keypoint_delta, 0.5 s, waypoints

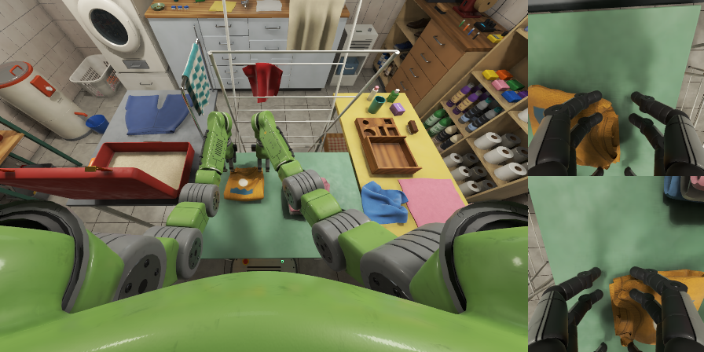R -1 742 453, 0 99 -13, 0 -13 -99, 40, tips 19 -28 147, 18 28 147, -18 28 147, -18 -28 147. L -167 744 454, 0 99 -13, 1 13 99, 40, tips 18 28 147, 18 -28 147, -18 -28 147, -18 28 147. Base. Head 0 62. Camera 1603, 0 88 47, 100 0 0

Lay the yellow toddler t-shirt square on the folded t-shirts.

R501479492499499513499506512t500500500i500500500m500500500r500500500 L504478492499499518499505508t500500500i500500500m500500500r500500500 B500500500
